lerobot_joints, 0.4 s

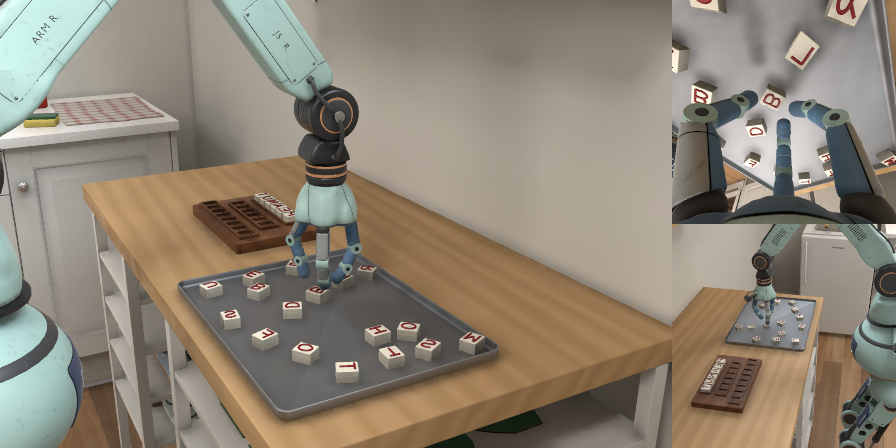R joints 3 31 109 1 36 60, 465 -23 929, -1 0 -100, 44 -90 -1, 32, tips 0 -42 147, 13 7 147, -13 7 147. Torso joints 310. Base. Camera 1 -952 1377, 43 84 -33, 89 -46 -1
{"j1.pos": 2.9, "j2.pos": 30.6, "j3.pos": 109.0, "j4.pos": 0.8, "j5.pos": 35.8, "j6.pos": 60.0, "grip.pos": 22, "thumb_x.pos": 0.0, "thumb_y.pos": -41.6, "thumb_z.pos": 146.8, "index_x.pos": 13.3, "index_y.pos": 7.4, "index_z.pos": 146.6, "middle_x.pos": -13.2, "middle_y.pos": 7.1, "middle_z.pos": 146.7, "t1.pos": 310.1, "forward.pos": 0.0, "left.pos": 0.0, "turn_left.pos": 0.0}

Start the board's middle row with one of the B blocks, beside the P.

{"j1.pos": 2.9, "j2.pos": 31.0, "j3.pos": 109.0, "j4.pos": 0.4, "j5.pos": 35.4, "j6.pos": 60.3, "grip.pos": 23, "thumb_x.pos": 0.0, "thumb_y.pos": -41.4, "thumb_z.pos": 146.8, "index_x.pos": 13.3, "index_y.pos": 7.5, "index_z.pos": 146.5, "middle_x.pos": -13.7, "middle_y.pos": 7.1, "middle_z.pos": 146.7, "t1.pos": 310.1, "forward.pos": -0.2, "left.pos": -0.2, "turn_left.pos": 0.0}
